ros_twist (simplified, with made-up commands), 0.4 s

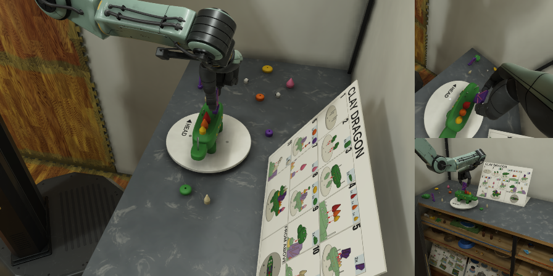R 507 -327 167, 0 1 -100, 55 83 0, 20, tips 19 29 148, 20 82 150, 8 54 76, -13 51 67. Base. Camera 251 -992 715, 24 68 -69, 94 -34 -1

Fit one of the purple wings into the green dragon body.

twist: {linear: {x: -0.001, y: -0.003, z: -0.019}, angular: {x: -0.03, y: 0.04, z: -0.02}}
gripper: {position: 0.005}
thumb: {thumb_x: 0.000, thumb_y: 0.000, thumb_z: 0.000}
index: {index_x: 0.000, index_y: 0.000, index_z: 0.000}
middle: {middle_x: 0.000, middle_y: 0.000, middle_z: 0.000}
ring: {ring_x: 0.000, ring_y: 0.000, ring_z: 0.000}
cmd_vel: {linear: {x: 0.000, y: 0.000}, angular: {z: 0.000}}
